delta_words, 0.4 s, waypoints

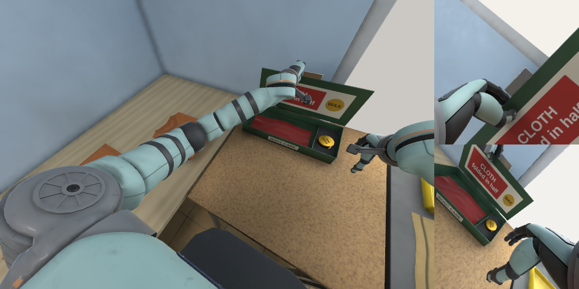R 347 396 223, 0 100 0, 53 0 85, 63, tips 13 1 105, 18 76 105, 3 77 105. L 263 344 538, 34 77 54, -40 64 -65, 11, tips 14 -31 102, 17 -52 104, 4 -56 104. Base. Camera 547, -7 80 59, 100 8 0

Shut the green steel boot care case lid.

R right 0 open 1t500500500i500500500m500500500 L left 22 down 16 near 65 tipnear 5 tipleft 3 open 12t499509503i500496502m500500501 B500500500
